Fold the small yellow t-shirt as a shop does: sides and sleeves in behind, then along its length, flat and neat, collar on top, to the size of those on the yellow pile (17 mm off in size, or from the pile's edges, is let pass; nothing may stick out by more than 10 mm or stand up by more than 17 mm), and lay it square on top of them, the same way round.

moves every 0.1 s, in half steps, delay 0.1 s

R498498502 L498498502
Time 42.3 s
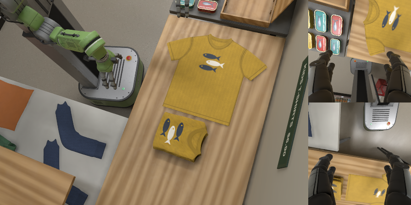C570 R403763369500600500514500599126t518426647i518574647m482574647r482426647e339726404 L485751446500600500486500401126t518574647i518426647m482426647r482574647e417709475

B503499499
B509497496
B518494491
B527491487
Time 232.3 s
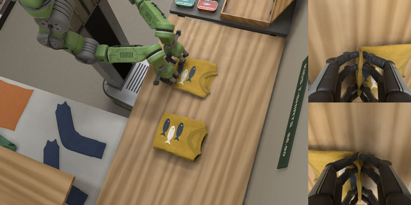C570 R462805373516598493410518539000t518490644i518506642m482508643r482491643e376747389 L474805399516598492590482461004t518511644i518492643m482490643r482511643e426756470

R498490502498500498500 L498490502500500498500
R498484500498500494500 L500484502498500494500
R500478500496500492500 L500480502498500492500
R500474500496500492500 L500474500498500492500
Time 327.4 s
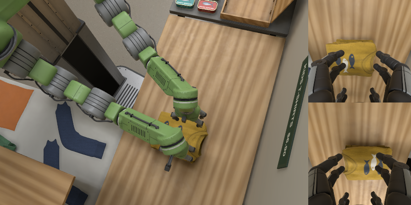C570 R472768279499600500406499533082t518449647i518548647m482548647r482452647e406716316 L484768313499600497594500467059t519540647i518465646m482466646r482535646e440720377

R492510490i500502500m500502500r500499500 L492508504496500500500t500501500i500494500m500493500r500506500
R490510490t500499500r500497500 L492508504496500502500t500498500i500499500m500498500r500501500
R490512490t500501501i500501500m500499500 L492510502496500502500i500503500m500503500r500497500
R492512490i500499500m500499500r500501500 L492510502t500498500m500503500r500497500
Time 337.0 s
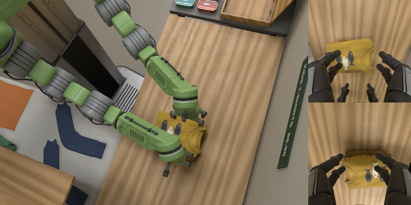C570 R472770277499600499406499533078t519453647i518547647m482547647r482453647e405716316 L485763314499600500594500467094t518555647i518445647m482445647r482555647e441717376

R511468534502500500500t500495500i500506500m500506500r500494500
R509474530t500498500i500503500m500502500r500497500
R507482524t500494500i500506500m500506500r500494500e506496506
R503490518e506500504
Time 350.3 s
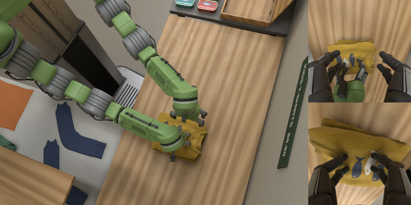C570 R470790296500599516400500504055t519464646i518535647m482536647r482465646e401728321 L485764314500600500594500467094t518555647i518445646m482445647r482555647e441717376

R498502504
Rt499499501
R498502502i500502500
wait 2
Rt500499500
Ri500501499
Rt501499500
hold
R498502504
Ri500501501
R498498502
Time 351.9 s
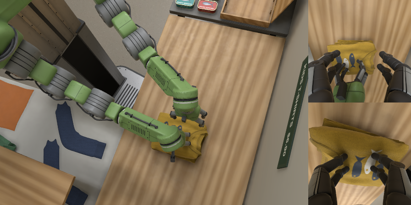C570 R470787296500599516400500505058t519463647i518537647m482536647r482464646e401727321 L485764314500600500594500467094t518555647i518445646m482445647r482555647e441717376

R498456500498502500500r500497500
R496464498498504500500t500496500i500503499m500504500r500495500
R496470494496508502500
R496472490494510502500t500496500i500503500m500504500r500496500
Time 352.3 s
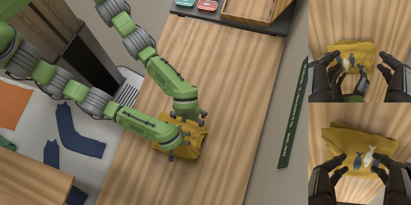C570 R469779295501599514400500507064t519460647i518540647m482539647r482460646e400725321 L485764314500600500594500467094t518555647i518445646m482445647r482555647e441717376

R496474488494512500500i500503500m500504500r500497500
R494476486494512500500t500497500i500504500m500505500r500496500
R496478488494512502500t500497500i500504500m500504500r500496500
R498478490494512502500t500496500i500504500m500504500r500496500
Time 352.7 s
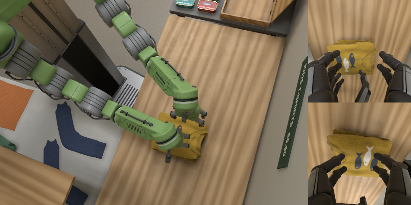C570 R469774291501600510401500516071t519456647i518543646m482544647r482456646e400723321 L485764314500600500594500467094t518555647i518445646m482445647r482555647e441717376

R502476490494510500500t500496500i500504500m500504500r500496500
R504476490494510500500t500496500i500504500m500504500r500496500
R506476490494510502500t500497500i500504500m500504500r500496500
R510476490494508502500t500497500i500504500m500504500r500496500
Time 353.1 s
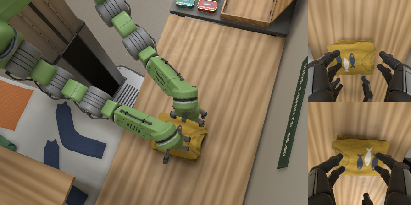C570 R469769288501600506403500524080t519451647i518548647m482548647r482452646e402720321 L485764314500600500594500467094t518555647i518445646m482445647r482555647e441717376

R512478490494508502500t500496500i500504500m500504500r500496500
R514478490494510500500
R514480492496508500500t500496500i500504500m500503500r500496500
R512482494496506500500m500503500
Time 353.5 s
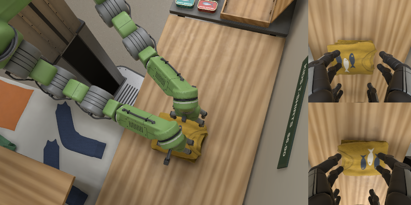C570 R473765286500600502405500530089t519447647i518552647m482552647r482448647e405716319 L485764314500600500594500467094t518555647i518445646m482445647r482555647e441717376

R508486496496506500500i500503500m500503500r500497500
R504492498
hold
hold
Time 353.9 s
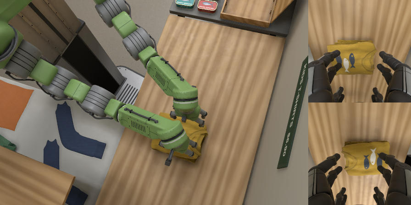C570 R474763284500600500406500533094t519445647i518555647m482555647r482445647e406714319 L485764314500600500594500467094t518555647i518445646m482445647r482555647e441717376

R498498502
hold
Lt500499500i500501500m500501500r500499500
R496500498 L500500506
R496504494i500499500m500499500r500501500 L502502508t500497500
R494506492 L504504512t500493500i500507501m500507501r500493501
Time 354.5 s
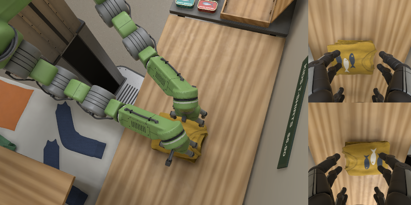C570 R474763283500600500406500533094t519445647i518555647m482555647r482445647e406714318 L485765314500600500594500467093t518554647i518445646m482445647r482555647e441717376

R494506488t500501500 L504506514t500497500i500504500m500504500r500496500
R492510486 L505506516t500495500i500511500m500510500r500489500
R492510486i500498500m500498500r500502500 L507508516t500503500i500500499m500499500r500500499
R492512486t500505500i500492501m500492501r500508501 L507508516t500499500i500502500m500502500r500499500
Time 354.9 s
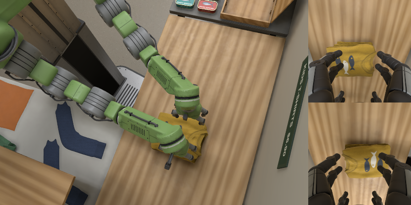C570 R473765280500600500406500533093t519446647i518554647m482555647r482445647e406715317 L487766316500600500594500467080t518549647i518453647m482453647r482547647e441719378

R492512486t499500500i500499500m500499500r500501500 L507510516t500498500i500502500m500502500r500498500
R492514486t500505500i500492500m500493500r500508500 L506512514t500495500r500497500
R492512488t500500499i500502500m500502500r500498500 L506512514t500495500i500505500m500504500r500495500
R492514488i500502500m500502500r500498500 L506512514t500496500m500504500
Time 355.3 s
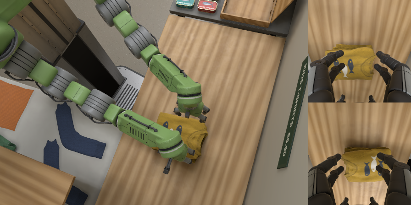C570 R472769276500600500406500533082t518450647i518548647m482549647r482452647e405717315 L489769319500600500594500467075t518546647i518455647m482454647r482545647e442721379

R494516488t500499500i500503500m500502500r500497500 L506512514i500505500m500504500r500495500
R494516490 L506512514t500497500m500505500r500496500
R492516490r500501500 L506512514t500496500i500505500m500505500r500495500
R494516490 L506514514t500495500m500505500r500496500
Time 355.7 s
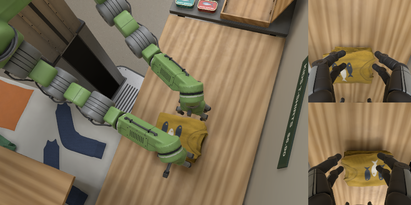C570 R471773274500600500406500533086t518449647i518551647m482551647r482449647e405718314 L490772322500600500594500467066t518542647i518460647m482460647r482540647e442723381

R494516492t500502500 L506514512t500495500i500505500m500505500r500495500
R494516492t500506500i500494500m500494500r500506500 L506514512t500495500i500504500m500504500r500496500
R494516492t500502500i500498500m500498500r500501500 L506514512t500495500i500505500m500505500r500495500
R494516492t500503500i500494500m500494500r500506500 L506516512t500495500i500504500r500496500
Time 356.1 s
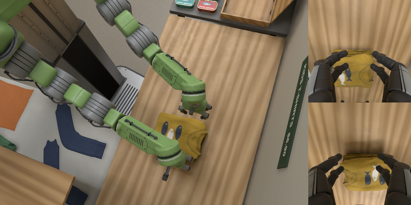C570 R470776271500600500406500533080t518452647i518549647m482548647r482452647e404719313 L492775323500600500594500467056t518536647i518464647m482464647r482536647e443724382

R492518492t500499500i500501500m500501500r500499500 L508516512t500492499i500511498m500512498r500488498
R492518492t500499500 L508516512t500499500i500501500m500502500r500499500
R494518494t500499500i500501500m500502500r500498500 L508518512t500495500i500504500m500504500r500496500
R494520494 L508520512t500495499i500506499m500506499r500494499
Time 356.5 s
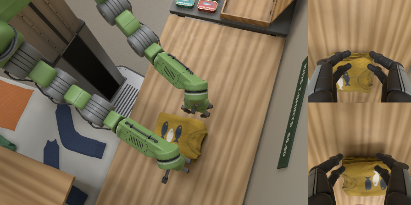C570 R469781269500600500406500533080t518452647i518548647m482548647r482452647e404721312 L494779325500600500594500467044t518531646i518471646m482471646r482529646e443726383

R496522494t500501500i500499500m500499500r500502500 L508520512t500499500i500500501m500501500r500499500
R496524496t500505500i500493500m500493500r500508500 L506522510t500497500i500503500m500503500r500497500
R496526498t500501500i500500499m500500499r500500499 L504524508t500493499i500509498m500509498r500492498
R496532500i500500499m500500499r500499500 L502528504t500500501i500501500m500501500r500500501
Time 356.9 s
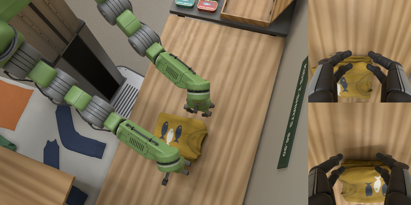C570 R468786268500600500406500533074t518454647i518545647m482545647r482456647e404722311 L496784327500600500594500467037t518526646i518474646m482475646r482526646e444727384

R498536502t500499500i500502500m500502500 L500528502t500497501i500503501m500503501r500497501
R498540504r500499500 L498530498t500496499i500505499m500505499r500495499
R498540508500502500500 L498530496t500499500i500500501m500500501r500500501
R498534508 L498526496t500498500i500502500m500502500r500498500
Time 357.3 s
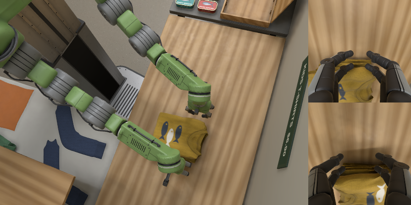C570 R468796268499600500406499534077t518453647i518547647m482547647r482453647e404723311 L496792326500600500594501467025t518521646i518480646m482481646r482520646e444727384

R500522508 L498516496t500492498i500510497m500511497r500489497
L498506498t500499500i500501500m500501500r500499500
R500500508 L496500500i500498501m500497501r500502501
R500498508500502500500 L496498498
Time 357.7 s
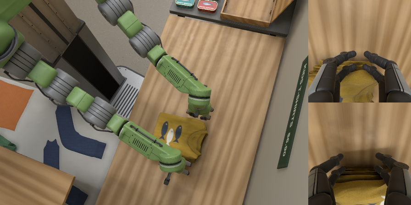C570 R468799269500600500406500534077t518453647i518547647m482547647r482453647e405724311 L496795325500600500594500467018t518518646i518484645m482485645r482516645e444727383

R500498510 L496498496
R500498510 L496498494
R500498508 L496498494
R498498508498502500500 L494496494
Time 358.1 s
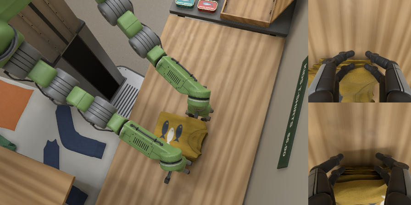C570 R469799270499600500406499535077t518453647i518547647m482547647r482453647e405724312 L496795324500600500594500467025t518521646i518480646m482480647r482520647e445726382

R498496508 L494494494
R498496508500502500500 L494496494
R500498508 L494496494
R502498508m500498500 L494496492
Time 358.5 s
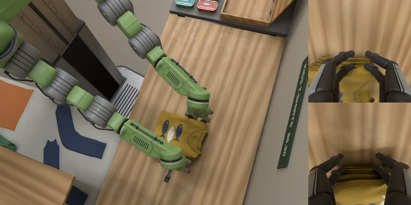C570 R469799271499600500407499536077t518453647i518547647m482547647r482454647e405724312 L495794322500600500595500467025t518521646i518480646m482480647r482520647e445725381

L494496492
R502498510m500498499 L492494490
R502498512 L492496490
Lr500501500
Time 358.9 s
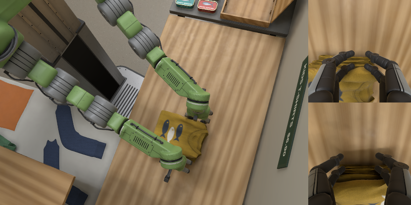C570 R469799271499600500407499536077t518454647i518547647m482547646r482453647e405724312 L495793321500600500594500467025t518521646i518480646m482480646r482520646e445723379

R504496510m500498500 L494498496
Rm500498500
hold
Rm500498501 Lm500499500
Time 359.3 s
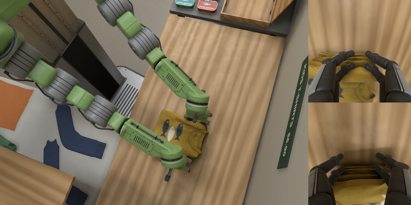C570 R469799272499600500407499536077t518454647i518547647m482546646r482453647e405724313 L494793320500600500594500467025t518521646i518480646m482480647r482521646e445723379

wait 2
R498498504
Rm500499500 L496498504
hold
Rr500501500 Lr500499500
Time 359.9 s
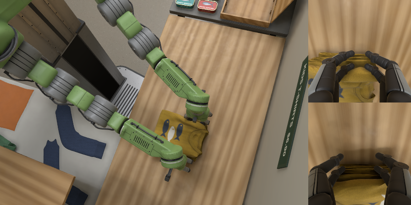C570 R469799272499600500407499536077t518454647i518547647m482546647r482453647e405724313 L494793320500600500594500467025t518521646i518480646m482479646r482521646e445723379

hold
Rm500500501
Rm500500501
Rm500501500
Rm500500499
hold
hold
Lm500500501
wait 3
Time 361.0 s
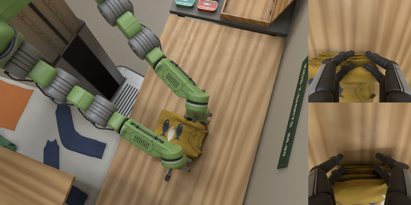C570 R469799272499600500407499536077t518454647i518547647m482546646r482454647e405724313 L494793320500600500594500467025t518521646i518480646m482480647r482520646e445723379

hold
R498498502m500500501 L505498522m500499500
R496496496 L509496538t500502500i500498500m500497499r500502500
R492492486 L511490544
R487482478500498500500t500499500i500501500m500501500r500499500 L509480540t500502500i500497500m500497500r500503500
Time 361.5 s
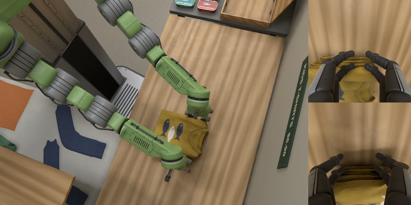C570 R469799270499600500407499536077t518454647i518547647m482546647r482454647e405724312 L496793325500600500594500467028t518522646i518479647m482478646r482521646e444727383

R489458480500496500500 L503466528t500503500i500496500m500497500r500504500
R494434490500496498500t500497500i500503500m500503500r500497500 L494452510
R500418506r500497500 L482440493t500505500i500495500m500495500r500505500
R507410520t500497500m500503500r500497500 L473434481t500503500i500497500m500497500r500503500
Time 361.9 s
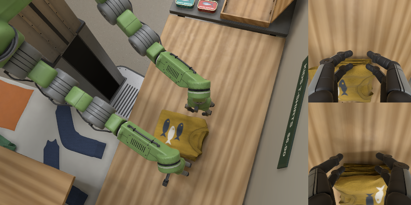C570 R469784268500600500406500534082t518451647i518549647m482549647r482451647e404722311 L494781327500600500594500467037t518527646i518474647m482474647r482526647e443728385

R521412535t500497500i500503500m500503500r500497500 L469436473t500506500i500494500m500494500r500506500
R532422547500500502500 L471442469t500502500i500497500m500497500r500503500
R524438549t500497500i500504500m500504500r500496500 L473450467t500506500i500494500m500494500r500507500
R511452546t500498500i500502500m500502500r500498500 L477456471t500502500i500497500m500497500r500503500
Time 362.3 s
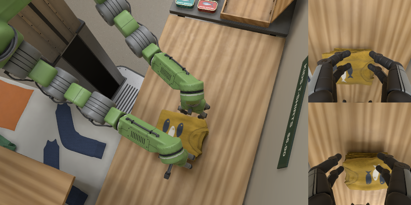C570 R474769277500600500406500534088t519448647i518552647m482552647r482448647e407716315 L489770320500600500594500467047t518532647i518468647m482468647r482532647e442722381

R503464538t500496500i500504500m500504500r500496500 L479462473t500507500i500493500m500493500r500507500
R501472532 L479472477t500502500i500497500m500497500r500502500
R501482528 L483480481t500507500i500493500m500493500r500507500
R501488522 L490488486t500511500i500489500m500489500r500511500
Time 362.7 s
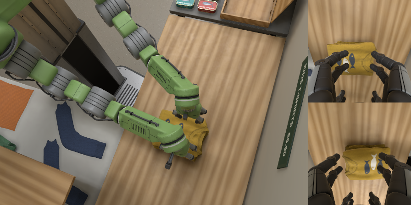C570 R474764283500600500406500534094t519444647i518555647m482555647r482445647e406714318 L485765315500600500594500467056t518536647i518464647m482464647r482536647e441718376

R500494512 L494494494t500516500i500484500m500484500r500516500
R500498506 Lt500515500i500484500m500484500r500516500
hold
hold
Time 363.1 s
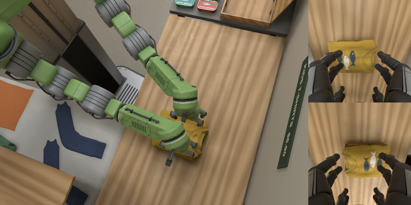C570 R475764284500600500406500534095t519444647i518555647m482555647r482445647e407714319 L485764314500600500594500467091t518554647i518447647m482446647r482553647e441717376

hold
hold
R490492502500500498500t500499500i500501500m500501500r500498500 L494492506498500498500t500501500i500498500m500499500r500502500
R484486505498500496500t500498500i500502500m500502500r500497500 L488486510i500499500r500501500
R474480505498500494500t500497500i500503500m500503500r500497500 L479480517498500494500t500503500i500497500m500497500r500503500
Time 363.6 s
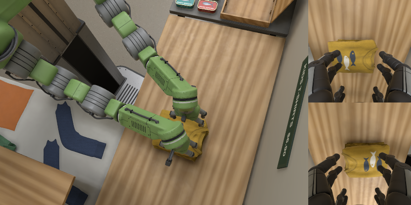C570 R474763284500600500406500534096t519444647i518556647m482556647r482444647e405715320 L484764314500600499594499467095t518555647i518444647m482445647r482556647e440718377

R468474507498500494500 L473474521498500492500t500502500i500498500m500498500r500502500
R460470507496500492500t500497500i500504500m500504500r500496500 L465470525498500492500t500504500i500496500m500495500r500504500
R456468507496500490500r500497500 L463468529498500492500t500502500i500498500m500498500r500502500
R452470508498500492500t500496500i500505500m500505500r500495500 L461470531498500490500t500505500i500495500m500495500r500505500
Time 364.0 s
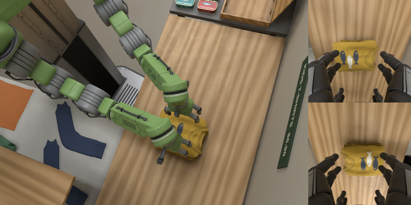C570 R467758285507600497406507534103t519440647i518559647m482559647r482441647e396718322 L478758318506600497594493467102t518559647i518441647m482441647r482559647e433722382

R450470510498500492500t500498500i500502500m500502500r500498500 L459472531498500490500t500502500i500498500m500498500r500502500
R450472510498500490500t500495500i500505500m500505500r500495500e476506507 L457472531498500490500t500505500i500494500m500494500r500506500e463496535
R448472510498500490500t500498500i500502500m500502500r500498500 L457472533498500490500t500502500i500498500m500498500r500502500
R446474512496500490500t500495500i500505500m500505500r500495500 L455474535498500490500t500505500i500495500m500495500r500505500
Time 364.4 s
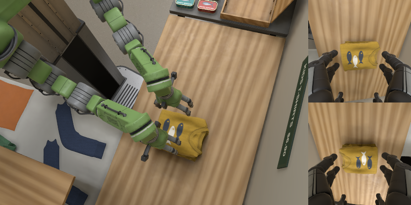C570 R457751286514599495407515533112t519436647i518564647m482564647r482436647e386721326 L470752325514599494593485467111t518564647i518436647m482436647r482564647e425723390

R442476512496500492500t500498500i500502500m500502500r500498500 L451478538498500492500t500502500i500498500m500498500r500502500
R442474512496500492500t500496500i500504500m500504500r500496500 L451474538498500490500t500505500i500495500m500495500r500505500
R440476514498500490500t500498500r500498500 L449474540498500490500t500501500i500498500m500498500r500502500
R436476516498500490500t500496500i500504500m500504500r500496500 L447476542498500490500t500504500i500496500m500496500r500504500
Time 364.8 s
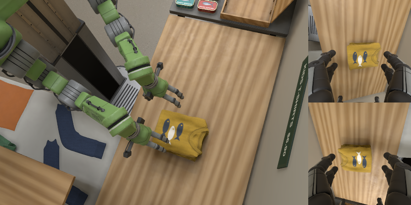C570 R443745289523597492409524533122t519431647i518569647m482569647r482431647e374724331 L458746333523597491592476468121t518569647i518431647m482431647r482569647e416724399

R434476516496500490500t500498500r500498500 L445478542498500490500t500502500i500498500m500498500r500502500
R438480516496500492500t500497500i500503500m500503500r500496500 L447480542498500490500t500504500i500496500m500496500r500504500
R444484516498500492500r500498500 L451482538498500492500t500502500i500498500m500498500r500502500
R456486513498498494500t500498500i500502500m500502500r500498500 L461488529498500494500t500503500i500498500m500498500r500502500
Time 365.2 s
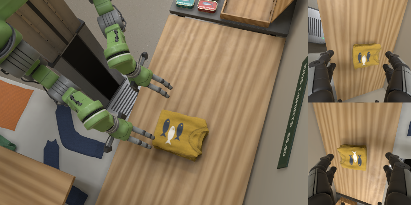C570 R431741291529595489411531532126t519428647i518572647m482572647r482427647e362726337 L449741341530595489590468469126t518572647i518427647m482427647r482572647e408725409

R470490509 L473492521500500496500r500501500
R484496505500500500500t500499500 L486496512t500501500
hold
hold
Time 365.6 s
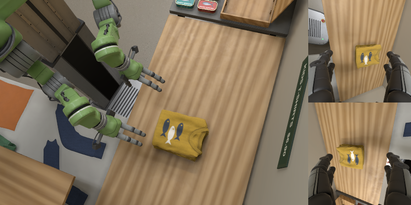C570 R426739293532594488411534531126t519426647i518574647m482574647r482426647e359727340 L444740344532594488589466469126t518574647i518426647m482426647r482574647e406725413

R500498502500500500500
hold
hold
hold
